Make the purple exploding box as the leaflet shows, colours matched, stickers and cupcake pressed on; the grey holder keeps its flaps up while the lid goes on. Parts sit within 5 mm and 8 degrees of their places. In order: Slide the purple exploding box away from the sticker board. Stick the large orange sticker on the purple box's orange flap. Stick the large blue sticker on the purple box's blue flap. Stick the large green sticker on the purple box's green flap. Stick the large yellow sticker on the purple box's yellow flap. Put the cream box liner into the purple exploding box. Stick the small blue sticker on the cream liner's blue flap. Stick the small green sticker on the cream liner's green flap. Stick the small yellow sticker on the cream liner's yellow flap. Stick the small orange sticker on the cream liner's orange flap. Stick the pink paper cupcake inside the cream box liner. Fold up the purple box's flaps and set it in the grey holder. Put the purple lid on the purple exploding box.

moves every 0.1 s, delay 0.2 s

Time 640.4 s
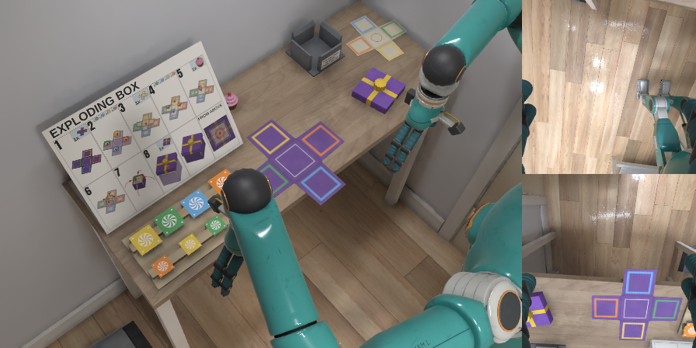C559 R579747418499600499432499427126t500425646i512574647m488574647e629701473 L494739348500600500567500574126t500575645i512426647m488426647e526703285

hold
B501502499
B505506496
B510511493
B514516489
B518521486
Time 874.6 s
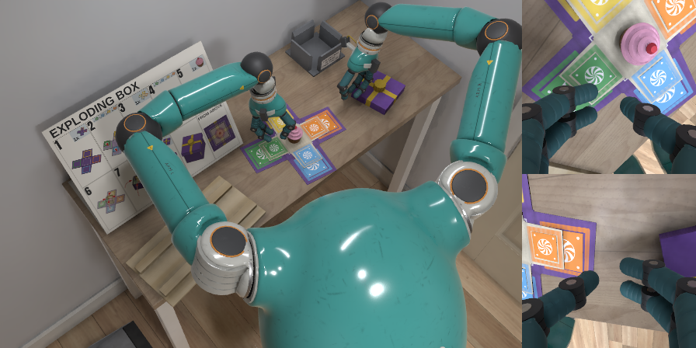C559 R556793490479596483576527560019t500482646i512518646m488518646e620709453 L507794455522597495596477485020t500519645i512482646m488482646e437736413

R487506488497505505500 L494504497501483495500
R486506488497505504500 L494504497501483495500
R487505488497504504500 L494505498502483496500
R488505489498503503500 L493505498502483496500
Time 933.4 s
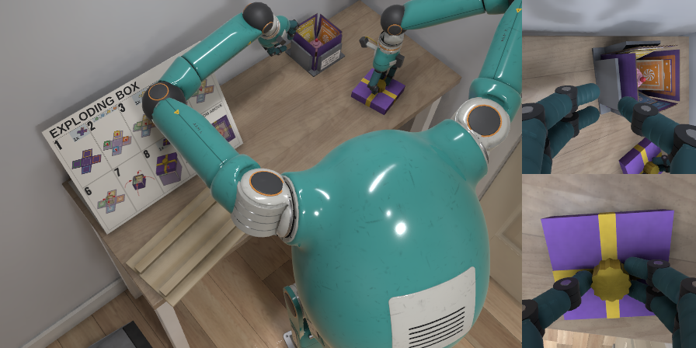C559 R579801505500600500561500580026t500478646i512521647m488521647e643707486 L514778521531580551573446542016t500517645i512484647m488484647e447739436

Rt500515494i500491496m500489496
R500499500t500512496i500492498m500491497
R500497500m500490497
R500493500i500492498
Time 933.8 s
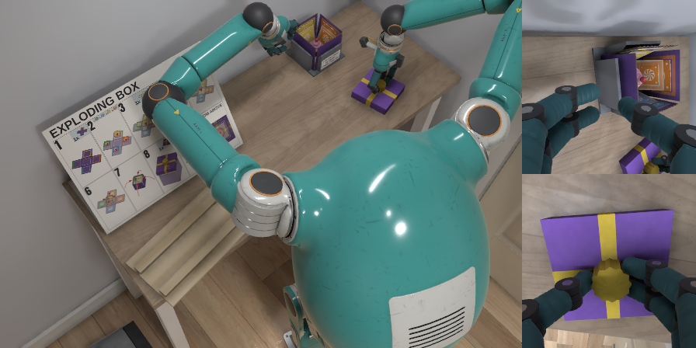C559 R579801505500600500561500580024t500479645i512520646m488521647e643708486 L514778521531580551573446542016t500517645i512484647m488484647e447739436

R500490500
R499488500t500512496
R500485500
R500487500i500491497
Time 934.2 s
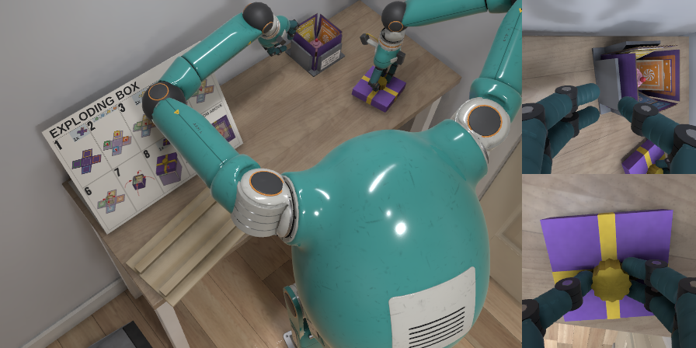C559 R579798505500600500561500580024t500479645i512520646m488521647e643707485 L514778521531580551573446542016t500517645i512484647m488484647e447739436

Rm500489497
Rt500513496
hold
hold
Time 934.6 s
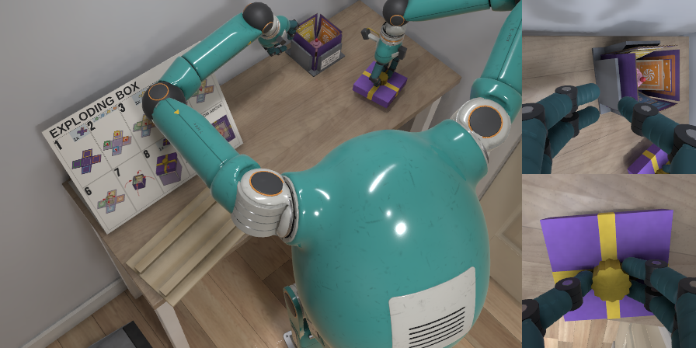C559 R579794504500600500561500580024t500479645i512519646m488520647e645705484 L514778521531580551573446542016t500517645i512484647m488484647e447739436

R495481505e495490498
R489462510500501499500
R484457514500503499500
R480462517500504500500
R473475524500505500500
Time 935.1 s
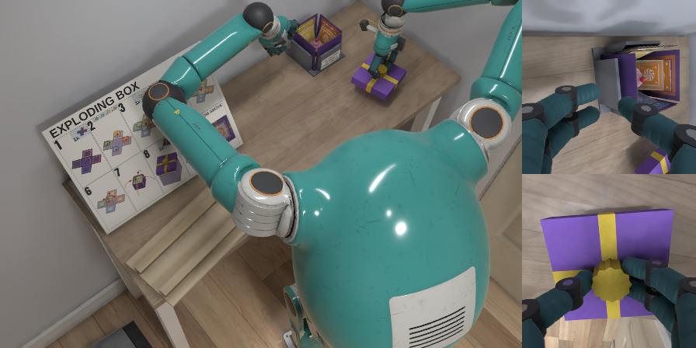C559 R577785507500600500561499579023t500480645i512520646m488521647e643702483 L514778521531580551573446542016t500517645i512484647m488484647e447739436

R466488530500506499500
R462497533501507499500e453500515
R461500534501507499500e451503513
R462500535501507500500t500514495i500489497m500487496e450508512
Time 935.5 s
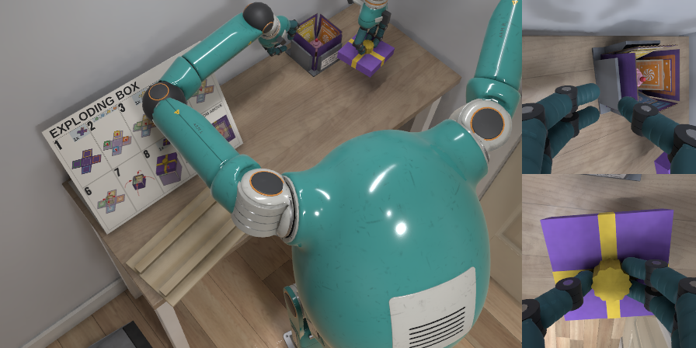C559 R565774517501600500567499574023t500480645i512520646m488521647e631699487 L514778521531580551573446542016t500517645i512484647m488484647e447739436

R463500534501507500500t500516494i500488496m500486495
R466500531501506500500
R470500527501505500500
R477500521501504500500
